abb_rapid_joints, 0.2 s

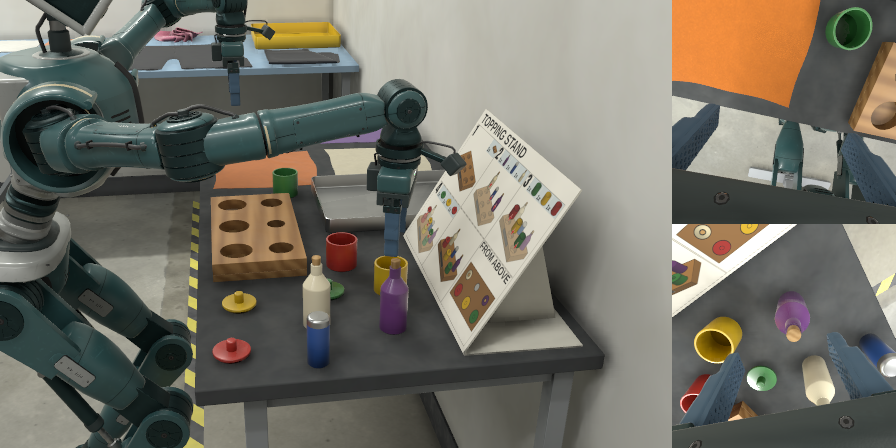R joints 104 47 -96 52 -84 99 -154, 565 -440 961, 0 2 -100, -36 -93 -2, 75. L joints 129 58 -103 120 118 -98 62, 348 228 1022, 0 0 -100, 0 -100 0, 110. Torso joints 293. Base. Camera 304 -1444 1448, 15 90 -41, 99 -16 1
T_ROB_R: MoveAbsJ [104.0,47.5,-96.4,51.6,-84.0,98.8,-154.5], vmax, fine, tool0;
T_ROB_R: g_MoveTo 75.0;
T_ROB_L: MoveAbsJ [129.5,57.9,-103.0,120.2,118.2,-97.6,61.8], vmax, fine, tool0;
T_ROB_L: g_MoveTo 110.0;
Set_torso [293.3];
Set_base [0.0,0.0,0.0];

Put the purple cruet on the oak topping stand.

T_ROB_R: MoveAbsJ [103.1,46.9,-96.6,49.3,-84.6,97.6,-155.6], vmax, fine, tool0;
